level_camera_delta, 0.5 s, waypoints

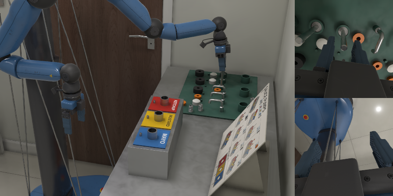R -283 833 1339, 0 100 0, -35 0 -94, 94. L 387 795 1838, 17 98 -4, -24 0 -97, 34. Base. Camera 925, 0 47 88, 100 -1 0

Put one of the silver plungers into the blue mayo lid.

R500500500 L503519499500500499466 B500500500
